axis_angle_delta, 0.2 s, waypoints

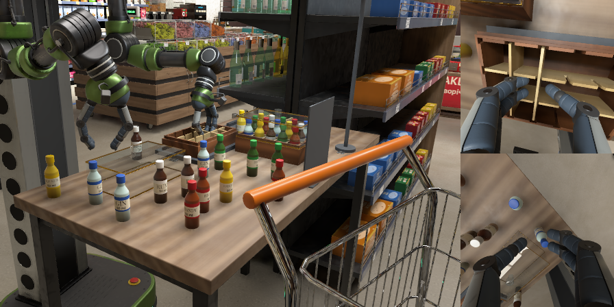R 422 -323 1004, -12 -10 -99, -76 -63 16, 32, tips 0 -25 146, 12 24 147, -12 24 147. L 429 196 899, 3 14 -99, -17 -98 -14, 26, tips 0 22 145, 12 -21 147, -12 -21 147. Base. Camera 1004 -1033 1283, -35 88 -32, 93 37 3

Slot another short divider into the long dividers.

right position: 0.0 0.0 0.0; gripper: 3.2; thumb: 0.0 0.0 0.0; index: 0.0 0.1 0.0; middle: 0.0 0.1 0.0
left position: 0.0 0.1 2.1; rotation: -0.04 0.23 0.97 0.3; gripper: 2.6; thumb: 0.0 0.0 0.0; index: 0.0 0.0 -0.1; middle: 0.0 0.0 0.0
base: 0.0 0.0 0.0
